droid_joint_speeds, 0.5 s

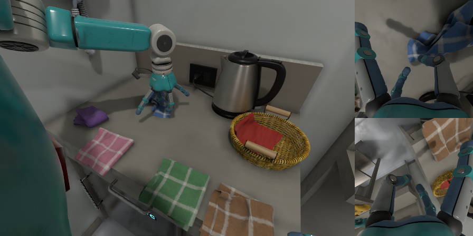R joints 100 22 -126 116 -139 39 -75, 354 -50 237, 26 22 -94, 74 57 34, 18, tips 0 -15 123, 96 0 109, 0 16 123, -96 0 109. L joints 21 57 -32 86 58 -80 -78, 421 461 175, 2 2 -100, 14 99 3, 27, tips 0 20 123, 96 0 109, 0 -20 123, -96 0 108. Torso joints 521. Base. Head 49 38. Camera 133 65 498, 52 59 -61, 75 -66 0

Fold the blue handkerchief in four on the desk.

[0.00, 0.00, 0.00, 0.00, 0.00, 0.00, 0.00, 0.86, 0.000, 0.000, 0.000, 0.000, 0.000, 0.000, 0.000, 0.000, 0.000, 0.000, 0.000, 0.000, -0.02, -0.08, 0.00, -0.11, -0.06, 0.07, 0.15, 0.79, 0.000, 0.000, 0.000, 0.000, 0.000, 0.000, 0.000, 0.000, 0.000, 0.000, 0.000, 0.000, 0.000, 0.000, 0.000, 0.000, 0.00, 0.00]
